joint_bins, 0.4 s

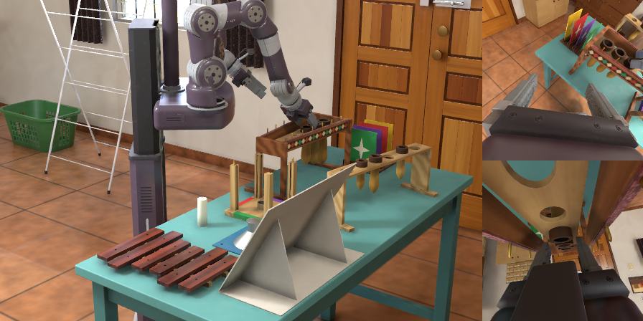R joints -21 -6 78 90 137 30 17, 406 28 213, 45 54 -71, -77 64 0, 52. L joints 74 -7 56 136 103 50 -4, 267 298 259, 75 -10 -65, -9 -99 4, 94. Torso joints 780. Base. Camera 72 -2467 926, 4 95 -32, 100 -4 0

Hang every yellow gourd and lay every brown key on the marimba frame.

152 122 80 161 77 117 171 144 127 128 128 128 129 128 128 255 128 128 128 128
